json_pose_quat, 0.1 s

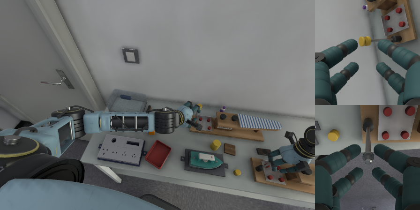R 463 -368 962, -10 -1 -99, 17 -99 -1, 16, tips 19 -16 131, 19 16 131, -19 14 131, -19 -14 131. L 512 20 1055, 74 -36 -57, -59 7 -80, 25, tips 19 21 131, 19 -21 131, -19 -21 131, -19 21 131. Base. Head 23 52. Camera 123 28 1569, 57 24 -79, 39 -92 0
{"right": {"position": [0.463, -0.368, 0.962], "rotation": [0.002, 0.995, 0.084, -0.050], "gripper": 0.016, "thumb": [0.019, -0.016, 0.131], "index": [0.019, 0.016, 0.131], "middle": [-0.019, 0.014, 0.131], "ring": [-0.019, -0.014, 0.131]}, "left": {"position": [0.512, 0.020, 1.055], "rotation": [0.203, -0.542, 0.701, -0.417], "gripper": 0.025, "thumb": [0.019, 0.021, 0.131], "index": [0.019, -0.021, 0.131], "middle": [-0.019, -0.021, 0.131], "ring": [-0.019, 0.021, 0.131]}, "base": [0.000, 0.000, 0.000], "head": [0.401, 0.902]}

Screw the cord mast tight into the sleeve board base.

{"right": {"position": [0.468, -0.379, 0.962], "rotation": [0.011, 0.924, 0.380, -0.045], "thumb": [0.019, -0.017, 0.131], "middle": [-0.019, 0.016, 0.131], "ring": [-0.019, -0.016, 0.131]}, "left": {"gripper": 0.026}}
